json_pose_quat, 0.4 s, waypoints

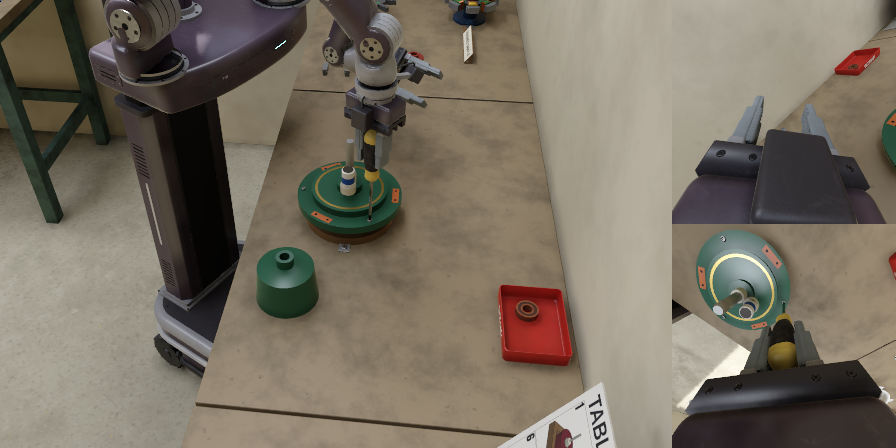R 488 -87 216, -1 -2 -100, 100 -7 -1, 30. L 450 173 214, 100 -4 -7, -7 -76 -65, 56. Base. Camera 1014 -917 944, -44 60 -67, 81 59 -1
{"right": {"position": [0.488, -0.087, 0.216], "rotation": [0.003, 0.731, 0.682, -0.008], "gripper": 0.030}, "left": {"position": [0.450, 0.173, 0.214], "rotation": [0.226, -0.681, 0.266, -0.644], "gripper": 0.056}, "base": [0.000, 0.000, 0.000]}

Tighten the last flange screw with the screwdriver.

{"right": {"position": [0.487, -0.088, 0.219], "rotation": [0.004, 0.488, 0.873, -0.007], "gripper": 0.021}}
